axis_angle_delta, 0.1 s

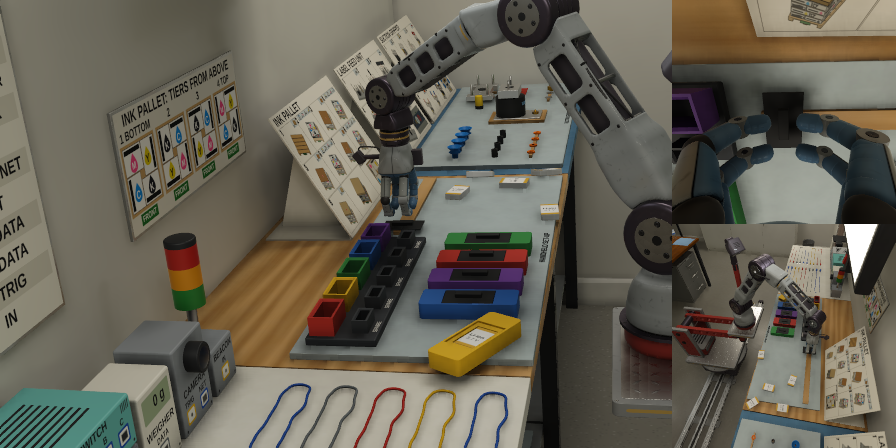R 835 -267 849, -1 0 -100, 1 -100 0, 24, tips 18 -20 130, 18 20 130, -18 20 130, -18 -20 131. Base. Camera 406 1586 1506, 28 -90 -33, -96 -26 -11

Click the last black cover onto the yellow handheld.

position: 0.0 0.0 -0.3; gripper: 2.4; thumb: 0.0 0.1 0.0; index: 0.0 -0.1 0.0; middle: 0.0 0.0 0.0; ring: 0.0 0.1 0.0
